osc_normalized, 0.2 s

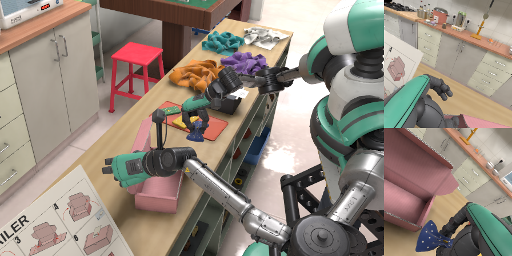R 470 -124 123, -2 -1 -100, 99 -17 -2, 16, tips 15 15 124, 23 45 124, 7 46 125, -10 43 56, -22 42 51. L 622 156 203, 26 -71 -65, -91 -40 8, 40, tips 15 -19 124, 24 -74 125, 6 -74 125, -10 -40 66, -21 -39 60. Base. Camera 410 885 873, 5 -80 -59, -99 -10 5

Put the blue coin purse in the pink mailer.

[0.097, 0.267, 0.010, 0.004, -0.056, 0.090, 0.99, 0.000, 0.000, 0.000, 0.000, 0.000, 0.000, 0.000, 0.000, 0.000, 0.000, 0.000, 0.000, 0.000, 0.000, 0.000, 0.000, 0.000, 0.000, 0.000, 0.000, 0.000, 0.17, 0.000, 0.000, 0.000, 0.000, 0.000, 0.000, 0.000, 0.000, 0.000, 0.000, 0.000, 0.000, 0.000, 0.000, 0.000, 0.000, 0.000, 0.000]
